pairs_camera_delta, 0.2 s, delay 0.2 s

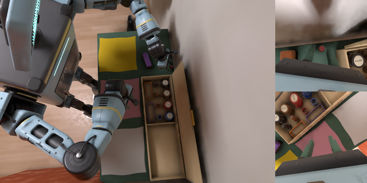R -43 56 904, 24 35 91, -37 90 -25, 50. L 208 -158 1081, 53 36 77, -26 93 -26, 38. Base. Camera 1039, 0 -27 -96

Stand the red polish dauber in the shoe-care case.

R: position x=+0 y=+0 z=+0 | L: position x=+0 y=+0 z=+0 grip=-29 | base forward=+0 left=+0 turn_left=+0.0
